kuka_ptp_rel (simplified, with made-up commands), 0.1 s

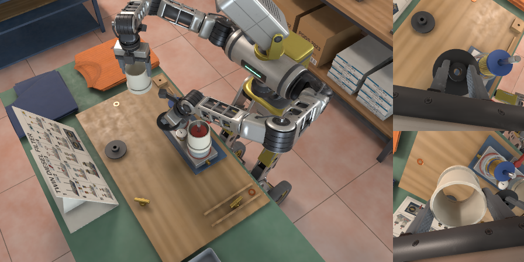R joints 121 57 -92 97 111 -111 6, 410 -288 312, 0 0 -100, -62 79 0, 81. L joints 113 14 -105 99 -71 43 2, 417 -119 208, 13 -56 -82, -98 -20 -1, 31. Torso joints 345. Base. Camera 849 550 1262, -37 -43 -82, -74 67 -2

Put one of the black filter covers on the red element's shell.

R: PTP_REL {A1 3.08, A2 -1.32, A3 -2.02, A4 2.14, A5 3.06, A6 1.36, A7 3.98}
R: GRIP(71.4)
L: PTP_REL {A1 4.52, A2 2.31, A3 -0.17, A4 3.57, A5 -0.04, A6 0.98, A7 6.55}
L: GRIP(21.2)
SET_torso({t1 -1.0})
